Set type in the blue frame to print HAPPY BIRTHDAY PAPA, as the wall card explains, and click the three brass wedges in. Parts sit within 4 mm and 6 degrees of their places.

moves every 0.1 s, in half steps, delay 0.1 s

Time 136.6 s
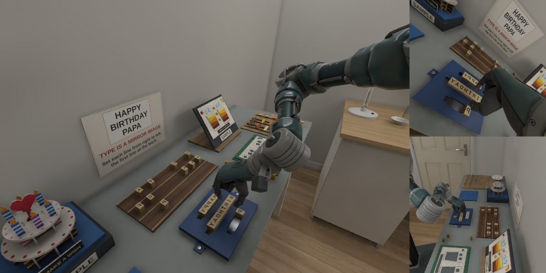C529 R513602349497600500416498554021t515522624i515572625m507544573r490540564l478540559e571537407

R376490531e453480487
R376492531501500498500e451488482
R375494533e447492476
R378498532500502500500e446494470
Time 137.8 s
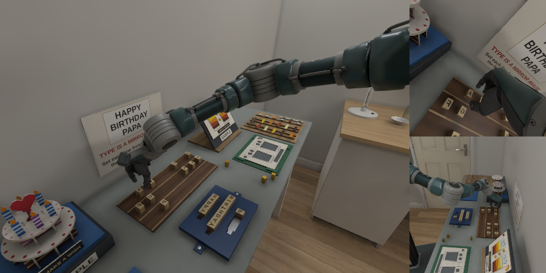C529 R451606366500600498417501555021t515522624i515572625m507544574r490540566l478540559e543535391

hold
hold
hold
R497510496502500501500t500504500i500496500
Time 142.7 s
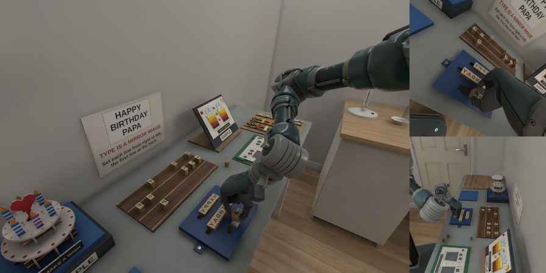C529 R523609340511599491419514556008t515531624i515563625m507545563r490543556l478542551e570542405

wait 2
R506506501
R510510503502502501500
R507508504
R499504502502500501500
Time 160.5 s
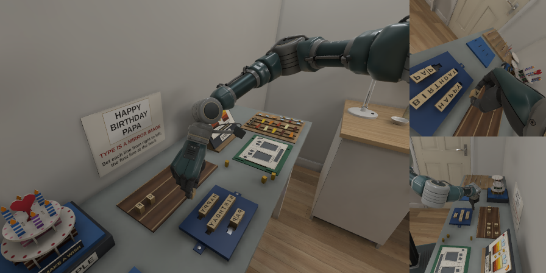C529 R496599349492600505477503403008t515531624i515563625m507546562r490542556l478542551e565520410

R562504457510410498500e461504480
R562508457511412496500e455506475
R558508460511416496500e453502474
R555510463511422496500e452502471
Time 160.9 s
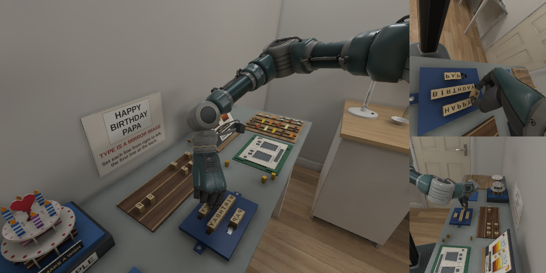C529 R508600340490599506540509409008t515531624i515563625m507546562r490542556l478542551e556520405

R545510469511434496500
R538510474508446497500
R528514481505462498500
R518520487504476497500
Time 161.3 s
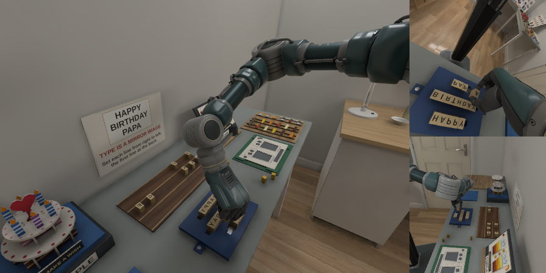C529 R517603334488599507576513437008t515531624i515563625m507546562r490542556l478542551e548521400

R511524492503488499500
R505524496
R501518498
R499512497
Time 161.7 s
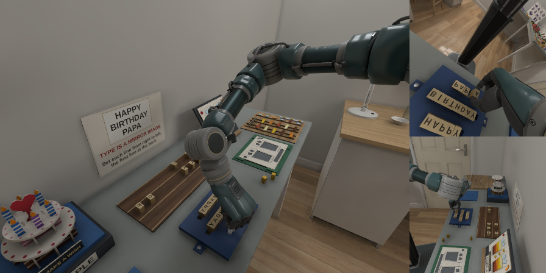C529 R519608333488599507581514443008t515531624i515563625m507546562r490542556l478542551e547524398

hold
hold
hold
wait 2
R503500504509500491500
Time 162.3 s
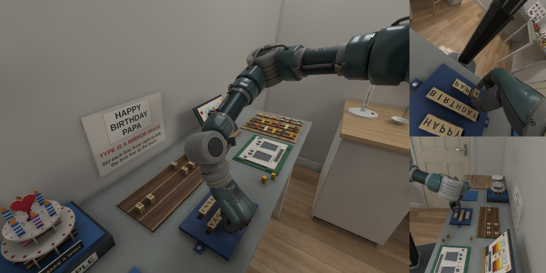C529 R519609333488599507581514443008t515531624i515563625m507546562r490542556l478542551e547525398

R504500506514498485500
R501502503511498488500e478494482
R503506499
hold
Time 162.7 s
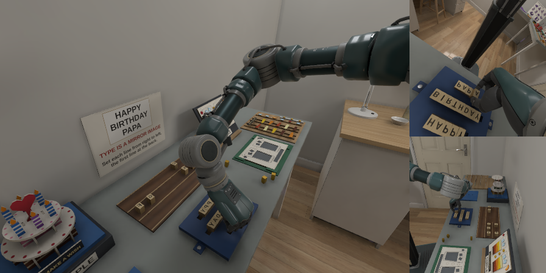C529 R520609334496599514583511445008t515531624i515563625m507546562r490542556l478542551e543524395

R506502496
R507500495
R507502495
R504504497495500497500
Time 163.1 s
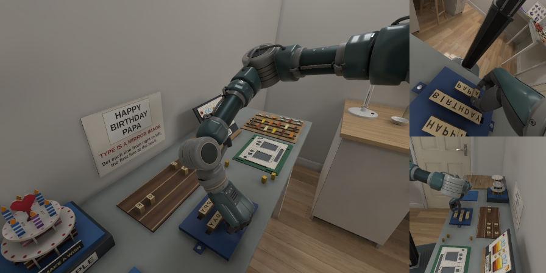C529 R520610334496599514583511445008t515531624i515563625m507546562r490542556l478542551e543524395

R501506503486500493500
R498508504480500490500
R495508504482500491500
R496506503488500494500
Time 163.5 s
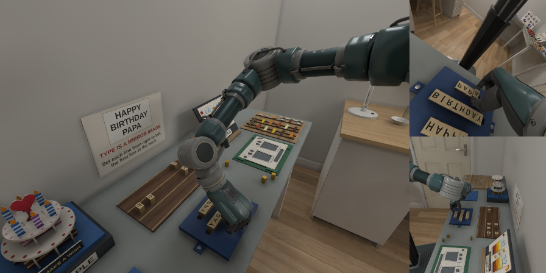C529 R520611334501600504583501444009t515531624i515563625m507545562r490542556l478542551e545528396

R500504500494500499500
hold
hold
R501502498t500508498i501492498
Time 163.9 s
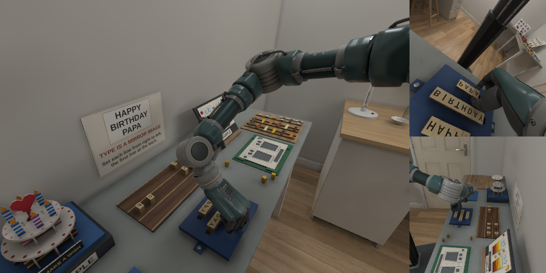C529 R520612334502600499583498444009t515531624i515563625m507545562r490542556l478542551e546528396

R501502498500498500500t500503499i501497499
Rt500499500i500501500
R501504498500500500500t500498500i500501500
Rt500497500i500501500
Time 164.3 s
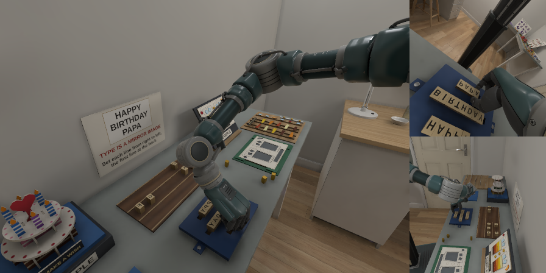C529 R520612334502600499583498445010t515530624i515565626m507545562r490542556l478542551e546528396

R501502498t500496500i500502499
R501496498t500493501i500506500m500500502r500499501l500499501
R501488498t500490501i500508500m500498506r500497503l500500503
R501476498t500493500i500505500m500498507r500499506l500499504
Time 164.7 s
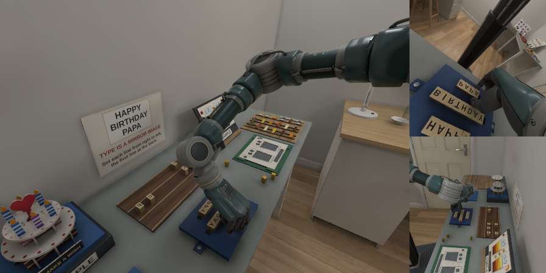C529 R520611335502600499583497444017t515526624i515569625m507545564r490542557l478541552e546528396

R503468499500502500500t500497500m500499508r500499505
R506468505502510501500l501498505
R515472514502522501500t500501500m500500504r500500502l501498503
R524478528500536500500r500500502l501499503e554478543
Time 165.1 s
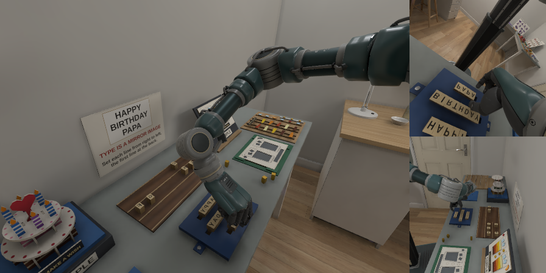C529 R521605336502600499580498440022t515521624i515572625m507544572r490540562l478540557e550525400

R533482541500548500500r500500502
R541486552502562501500r500500502
R546490559502572501500r500500502l500500501
R549492563500576500500
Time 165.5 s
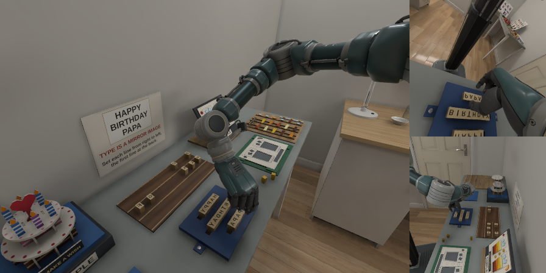C529 R528602346501600500551499414022t515521624i515572625m507543574r490540565l479539559e572520412

R549494563500576500500
R549496563502576501500
R549498563502576501500
R549502563500576500500
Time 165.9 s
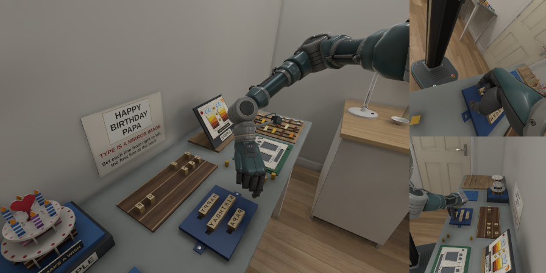C529 R538601360501600500497500400022t515521624i515572625m507543574r490540566l479539560e602515418

R547504562500576500500
R546506559502572501500
R542508555502568501500
R536512548500558500500e573478479
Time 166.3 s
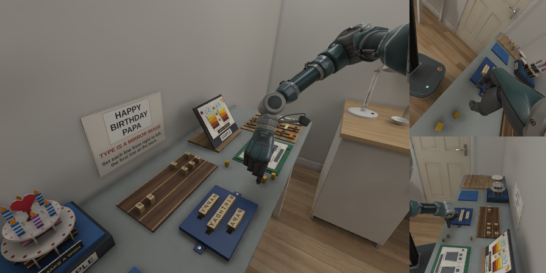C529 R548602374500600499445500416022t515521624i515572625m507543574r490540566l479539560e625508414

R530514538500546500500e556486483
R520518526500534500500
R512520515502522501500
R506516505
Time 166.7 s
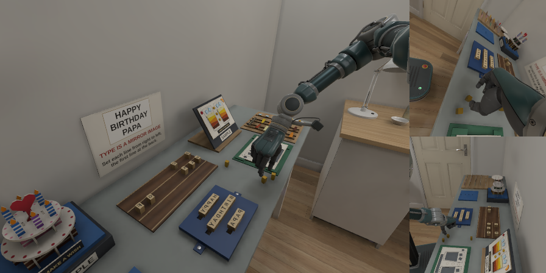C529 R554605381500600499422499438022t515521624i515572625m507543574r490540566l479539560e632506411

hold
hold
hold
hold
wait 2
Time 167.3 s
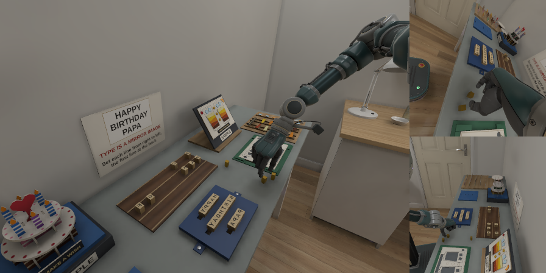C529 R554607382500600500421499439022t515521624i515572625m507543574r490540566l479539560e632506411

R498500495
hold
hold
hold
R498510495t500505500i500496500
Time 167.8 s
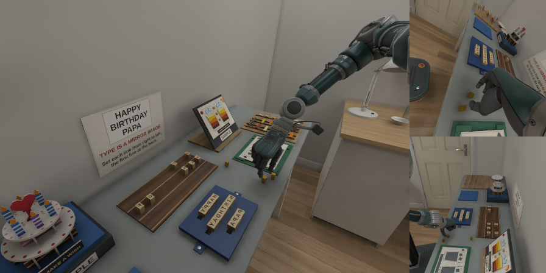C529 R554607382500600500421499439022t515521624i515572625m507543574r490540566l479539560e632506411

R497522492501498498500
R496526494i500496500
R497522496
R499516497t500506499i500494499m500500499r500501498l500500499
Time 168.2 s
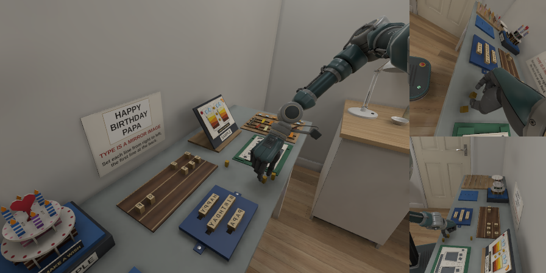C529 R553612381500600500421500439015t515526624i515568625m507543574r490540566l479539560e628508413

R502510496t499500500i500499500m499500500r500501500l501500500
Rt500504499i500496499r500500499l500500499
R500500496t500498501i500502501m500500501r500500501l500500501
hold
Rr500500501
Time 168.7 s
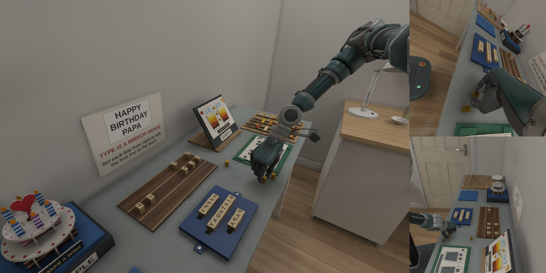C529 R553613381500600500421500439013t515527625i515567626m507543574r490541566l478539560e626509413

Rt500503500i500497500
Rt500507500i500494500
Ri500494500
Rt500506500i500494500
Rt500506500i501494500
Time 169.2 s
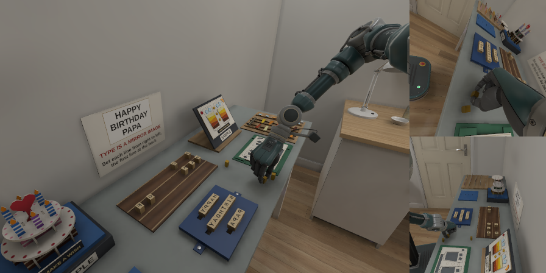C529 R553613381500600500421500439004t515533625i516562626m507543574r490540566l478539560e626509413

Rt500506500i501494500
Rt500504498i501495498l500500499
Rt501508497i501492497m500500498r500500498l500500498
Rt501513495i502488495m500500497r500500497l501500497
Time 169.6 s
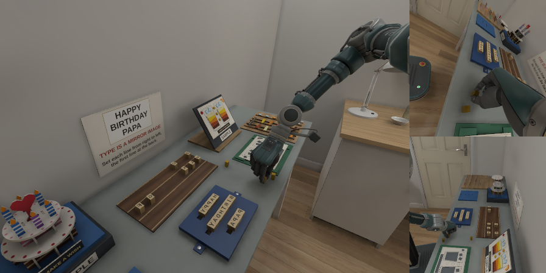C529 R553613381500600500421500439002t515535625i516559626m507543574r490540566l478539560e627509413

Rm500500497r500500497
R500496496t501513496i502488496m500500497r500500497l501501497
R500486496m500500497r500500497
R500474496m500500497r500500497l500500498
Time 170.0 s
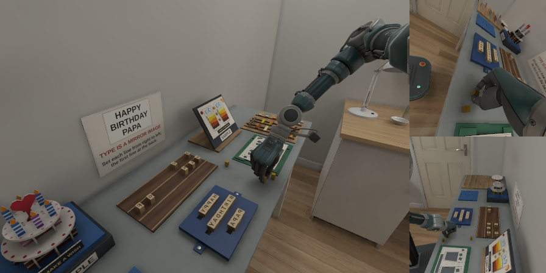C529 R553613381500600500421500439000t515536625i516559626m507543570r490540562l479540556e627508413

R499460497m500500497r500500497l500500498
R498450495
R487454486500508500500t502513496m500500497r500501497l500501498
R473466477500518500500
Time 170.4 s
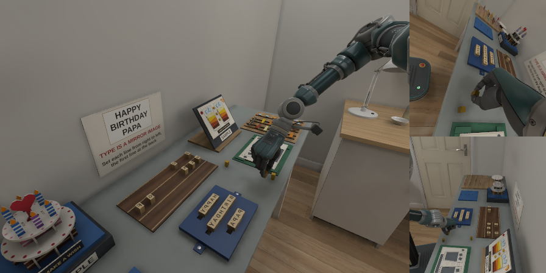C529 R553604381500600500421500439000t515536625i516559626m507544567r490540559l479540554e632506411

R462478469500526500500m500500497l500501498
R456486467500528500500m500501498r499501499
R454490463500530500500
R454494463500532500500
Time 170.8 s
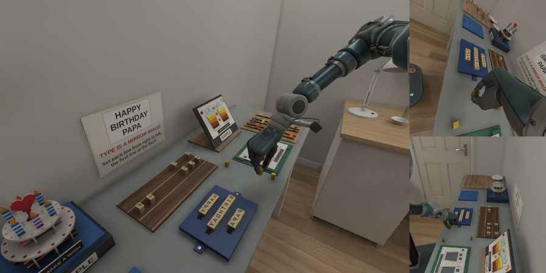C529 R545600376500600500411500454001t515536625i516559626m507544564r490542557l478541552e627508413

R450496461500534500500m500501499r500501499l500501499
R450496461500534500500
R447496462500536500500
R440496454500542500500
